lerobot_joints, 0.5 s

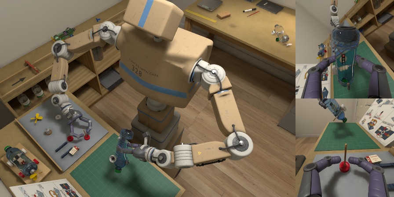R joints 55 55 -87 88 -15 33 138, 427 -171 47, 22 90 -37, 97 -24 0, 16, tips 0 -17 130, 0 16 131. L joints 73 49 -83 104 -34 21 109, 407 76 162, 5 -88 -46, -75 27 -61, 45, tips 0 33 145, 0 -29 146. Torso joints 538. Base. Camera 710 410 1087, -50 -34 -79, -56 83 0
{"right_j1.pos": 55.2, "right_j2.pos": 54.9, "right_j3.pos": -87.3, "right_j4.pos": 87.6, "right_j5.pos": -14.5, "right_j6.pos": 32.9, "right_j7.pos": 138.5, "right_grip.pos": 13, "right_thumb_x.pos": 0.0, "right_thumb_y.pos": -16.8, "right_thumb_z.pos": 130.3, "right_index_x.pos": 0.0, "right_index_y.pos": 15.7, "right_index_z.pos": 130.6, "left_j1.pos": 73.5, "left_j2.pos": 48.7, "left_j3.pos": -82.6, "left_j4.pos": 103.8, "left_j5.pos": -33.6, "left_j6.pos": 21.4, "left_j7.pos": 109.0, "left_grip.pos": 35, "left_thumb_x.pos": 0.0, "left_thumb_y.pos": 32.5, "left_thumb_z.pos": 145.3, "left_index_x.pos": 0.0, "left_index_y.pos": -28.6, "left_index_z.pos": 146.0, "t1.pos": 537.9, "forward.pos": 0.0, "left.pos": 0.0, "turn_left.pos": 0.0}

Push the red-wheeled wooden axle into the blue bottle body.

{"right_j1.pos": 53.7, "right_j2.pos": 53.6, "right_j3.pos": -87.5, "right_j4.pos": 85.0, "right_j5.pos": -13.7, "right_j6.pos": 33.7, "right_j7.pos": 137.1, "right_grip.pos": 13, "right_thumb_x.pos": 0.0, "right_thumb_y.pos": -16.7, "right_thumb_z.pos": 130.3, "right_index_x.pos": 0.0, "right_index_y.pos": 16.0, "right_index_z.pos": 130.8, "left_j1.pos": 73.4, "left_j2.pos": 48.7, "left_j3.pos": -82.6, "left_j4.pos": 103.8, "left_j5.pos": -33.6, "left_j6.pos": 21.4, "left_j7.pos": 109.0, "left_grip.pos": 24, "left_thumb_x.pos": 0.0, "left_thumb_y.pos": 17.3, "left_thumb_z.pos": 141.3, "left_index_x.pos": 0.0, "left_index_y.pos": -5.4, "left_index_z.pos": 138.9, "t1.pos": 537.9, "forward.pos": 0.1, "left.pos": 0.1, "turn_left.pos": 0.0}
